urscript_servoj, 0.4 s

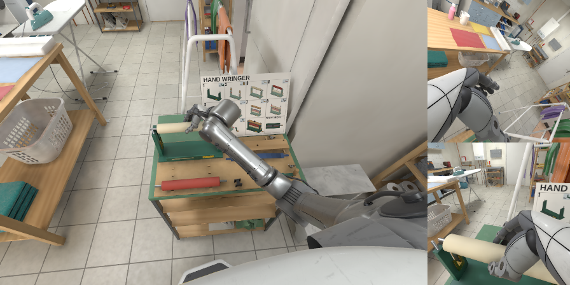R joints 21 15 -26 105 16 -66 63, 670 -76 185, 12 58 -80, 98 -20 1, 34, tips 14 25 134, 25 75 135, 7 76 135, -11 74 131. L joints 65 82 -22 120 -108 80 -41, 591 239 643, 61 -69 -39, -58 -72 37, 104, tips 9 10 133, 25 -112 135, 6 -113 135, -11 -113 131. Torso joints 883. Base. Head -17 52. Camera 128 -21 755, 59 -18 -79, -29 -96 0
servoj([0.3744, 0.2705, -0.4505, 1.8382, 0.2743, -1.1458, 1.0923]) # right
rq_move(173) # right
set_thumb([0.014, 0.025, 0.134]) # right
set_index([0.025, 0.075, 0.135]) # right
set_middle([0.007, 0.076, 0.135]) # right
set_ring([-0.011, 0.074, 0.131]) # right
servoj([1.1283, 1.4285, -0.3829, 2.0892, -1.8772, 1.3910, -0.7079]) # left
rq_move(0) # left
set_thumb([0.009, 0.010, 0.133]) # left
set_index([0.025, -0.112, 0.135]) # left
set_middle([0.006, -0.113, 0.135]) # left
set_ring([-0.011, -0.113, 0.131]) # left
set_torso([0.883])
set_base([0.000, 0.000, 0.0000])
set_head([-0.2991, 0.9021])

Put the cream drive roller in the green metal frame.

servoj([0.3318, 0.2548, -0.4613, 1.7519, 0.2633, -1.0267, 1.0580]) # right
rq_move(209) # right
set_thumb([0.016, 0.052, 0.126]) # right
set_index([0.023, 0.061, 0.132]) # right
set_middle([0.007, 0.067, 0.132]) # right
set_ring([-0.011, 0.071, 0.130]) # right
set_base([0.000, 0.000, 0.0001])
